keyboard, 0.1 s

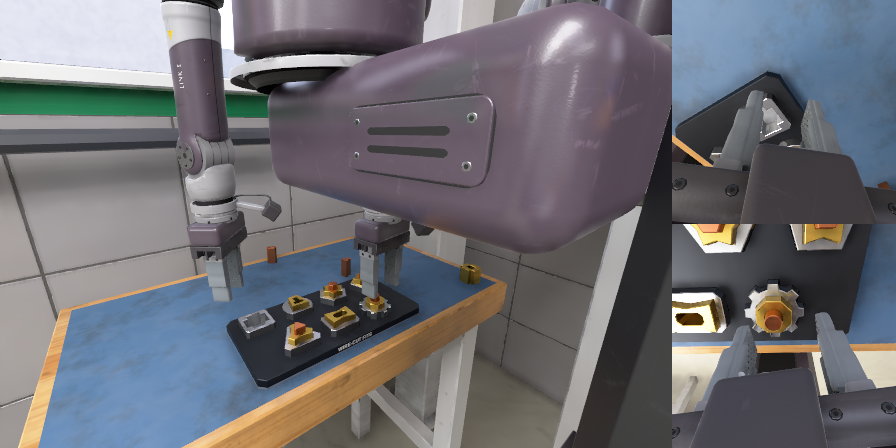R 78 265 494, 0 100 -1, 71 1 70, 54. L -186 254 466, 3 100 2, 13 -2 99, 35. Base. Camera 1134, 0 29 96, 100 1 0

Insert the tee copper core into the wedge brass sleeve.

R> d21 w13 L> d15 r1 w14 e4
